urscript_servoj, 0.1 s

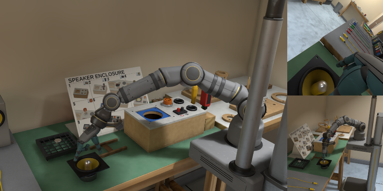R joints -45 60 30 59 -8 33 -31, 309 568 100, -1 0 -100, -1 100 0, 61, tips 13 -11 103, 13 89 104, 5 37 65. Torso joints 577. Base. Camera -555 937 729, 76 -53 -38, -56 -83 5
servoj([-0.7839, 1.0525, 0.5213, 1.0286, -0.1393, 0.5809, -0.5454])
rq_move(63)
set_thumb([0.013, -0.011, 0.103])
set_index([0.013, 0.089, 0.104])
set_middle([0.005, 0.037, 0.065])
set_torso([0.577])
set_base([0.000, 0.000, 0.0000])

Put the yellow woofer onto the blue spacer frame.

servoj([-0.7832, 1.0517, 0.5216, 1.0299, -0.1391, 0.5802, -0.5457])
rq_move(23)
set_thumb([0.013, -0.010, 0.104])
set_index([0.019, 0.089, 0.104])
set_middle([0.004, 0.072, 0.104])
